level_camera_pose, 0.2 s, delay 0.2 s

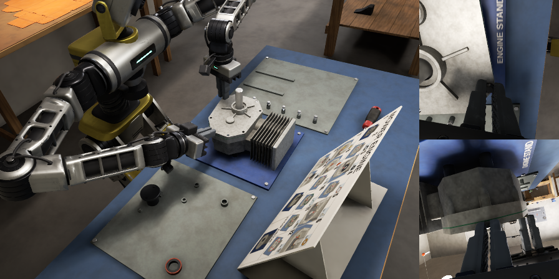R -48 642 713, 60 37 70, -76 0 65, 5. L -3 629 873, 0 100 0, -67 0 74, 9. Base. Camera 1577, -5 68 73, 100 7 0
R488661428560537570424500565005 L499657468500600500433500574009 B500500500

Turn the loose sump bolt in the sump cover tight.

R488661429560538571424500565007 L499657469500600500524500597000
